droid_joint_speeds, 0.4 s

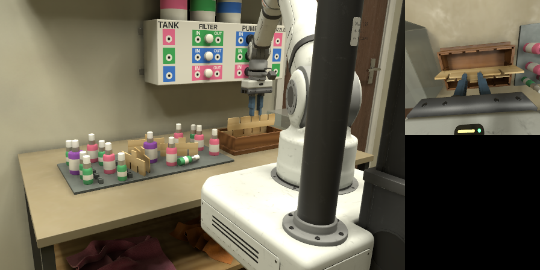R joints 29 44 83 0 53 -28, 605 -297 131, 0 0 -100, 1 100 0, 23. Torso joints 496. Base. Camera -368 515 382, 83 -50 -26, -51 -86 2

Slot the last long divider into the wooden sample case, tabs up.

[0.00, 0.08, 0.02, 0.00, -0.10, 0.00, 1.00, 0.000, 0.000, 0.000, 0.000]
